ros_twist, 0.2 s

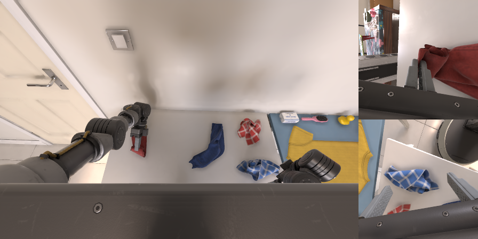R 236 -422 930, 0 0 -100, -51 86 0, 110. L 405 224 817, -75 16 -64, 62 -13 -77, 4. Base. Head 0 60. Camera 117 -1 1619, 50 0 -87, 0 -100 0

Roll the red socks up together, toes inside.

right_twist: {linear: {x: 0.000, y: 0.000, z: 0.000}, angular: {x: 0.00, y: 0.00, z: 0.00}}
right_gripper: {position: 0.110}
left_twist: {linear: {x: -0.002, y: -0.001, z: -0.001}, angular: {x: 0.00, y: 0.00, z: 0.00}}
left_gripper: {position: 0.006}
cmd_vel: {linear: {x: 0.000, y: 0.000}, angular: {z: 0.00}}
head: {pan: 0.00, tilt: 0.00}
